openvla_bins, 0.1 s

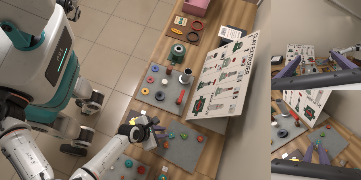R 127 187 953, 58 14 80, 32 86 -39, 21. L -83 -391 857, 68 69 -23, -67 47 -57, 128. Base. Camera 1011, 1 -41 -91

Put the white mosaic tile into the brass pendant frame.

119 125 129 127 123 115 29 128 128 128 128 128 128 255 128 128 128
